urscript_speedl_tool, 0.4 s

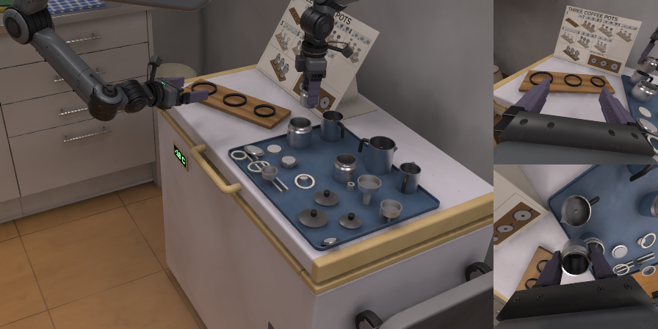R 197 813 1529, 0 100 0, 17 0 -99, 51. L -132 832 1584, 70 23 68, 70 0 -71, 94. Base. Camera 951, 2 57 82, 100 -3 0

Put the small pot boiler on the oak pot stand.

speedl(in_tool([-0.134, -0.158, 0.018, 0.01, 0.00, 2.02]), a=5) # right
rq_move(146) # right
speedl(in_tool([0.000, 0.000, 0.000, 0.00, 0.00, 0.00]), a=5) # left
rq_move(0) # left
set_base([0.000, 0.000, 0.000])
